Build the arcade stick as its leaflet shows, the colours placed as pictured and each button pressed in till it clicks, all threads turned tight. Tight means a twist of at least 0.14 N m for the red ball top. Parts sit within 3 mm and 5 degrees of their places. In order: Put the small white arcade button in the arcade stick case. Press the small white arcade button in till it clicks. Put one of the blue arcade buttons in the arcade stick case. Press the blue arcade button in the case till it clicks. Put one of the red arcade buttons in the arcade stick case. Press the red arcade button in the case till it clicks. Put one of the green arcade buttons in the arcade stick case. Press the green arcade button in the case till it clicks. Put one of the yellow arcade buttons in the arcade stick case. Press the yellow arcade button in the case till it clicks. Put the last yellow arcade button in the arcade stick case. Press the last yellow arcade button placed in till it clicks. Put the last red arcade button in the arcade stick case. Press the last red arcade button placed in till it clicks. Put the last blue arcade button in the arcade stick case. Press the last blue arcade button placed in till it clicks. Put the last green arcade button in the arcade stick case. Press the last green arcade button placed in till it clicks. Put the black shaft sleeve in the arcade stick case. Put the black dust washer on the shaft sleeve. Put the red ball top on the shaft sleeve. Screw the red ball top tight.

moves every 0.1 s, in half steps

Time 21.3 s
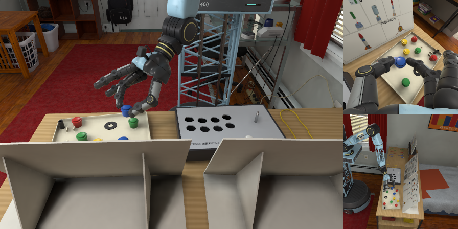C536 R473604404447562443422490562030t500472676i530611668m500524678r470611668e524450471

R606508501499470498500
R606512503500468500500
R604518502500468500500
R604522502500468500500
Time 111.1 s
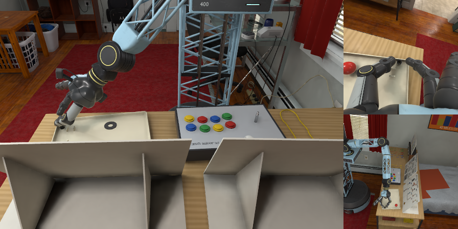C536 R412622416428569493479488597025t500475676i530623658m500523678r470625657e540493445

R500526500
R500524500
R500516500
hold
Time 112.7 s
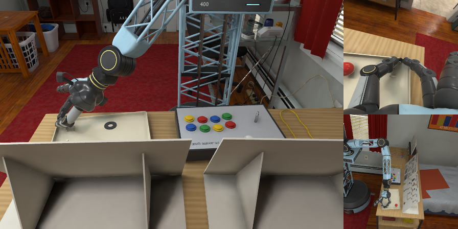C536 R413623416428569495481488598010t500481676i530620661m500515678r470622660e537492446

R526452503500492500500t500506498i500491507m500491497r500492506
R538464501500488500500i500492506r500492506
R544474503502486499500i500492505r500492506
R545480504500486500500i500494504r500492505e614538492
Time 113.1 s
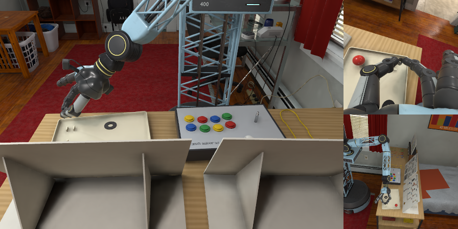C536 R419614416429569489473488596010t500482676i530610669m500515678r470612667e553491446

R547478504501486502500i500495503r500492505e608540497
R557470503501482502500i500494503r500493504e612536504
R572464504500476500500i500496502r500492504e621532513
R583460505500472500500i500496502
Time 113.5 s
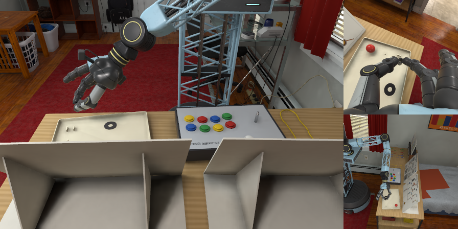C536 R432607416431569479461488591010t500482676i530602673m500515678r470603673e577501446

R594462504501468502500i500495502r500494503
R598464504501464502500r500494502
R603472504500464500500i500496502
R603478504500468500500i500497501
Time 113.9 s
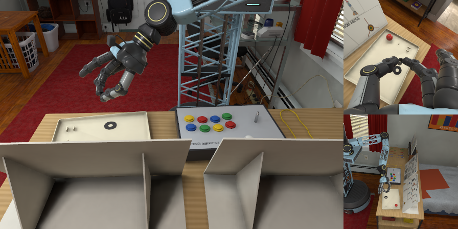C536 R453599417438569463439488579010t500482676i530597675m500515678r470595676e602509453

R603484504500470500500
R605490503500470500500
R605494503500470500500e581508549
R606498503499470498500e577506551
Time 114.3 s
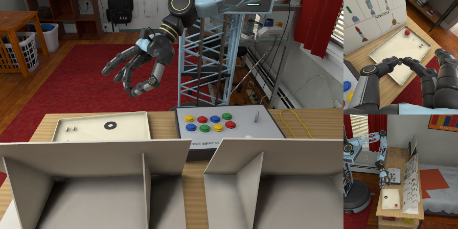C536 R475595417447568450424487564010t500482676i530595676m500515678r470594676e621512462

R607502504499472498500e574502554
R607504504502472499500e569500557
R606508503502472499500
R606508503502470499500
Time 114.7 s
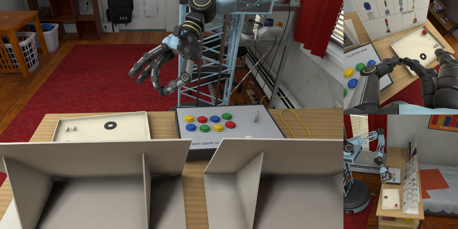C536 R498595418458569440412487547010t500482676i530595676m500515678r470594676e636514474

R605510503499470498500
R605512503499470498500e556504559
R606514503501470497500e549506558
R606514503502468499500
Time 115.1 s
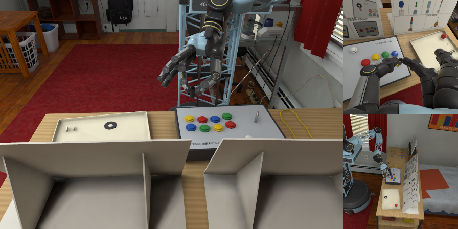C536 R521596418472568433404488527010t500482676i530595676m500515678r470594676e648517487

R605516503502468499500
R605520503501468497500
R605520503499466498500e539510556
R604522502500466500500e535516556
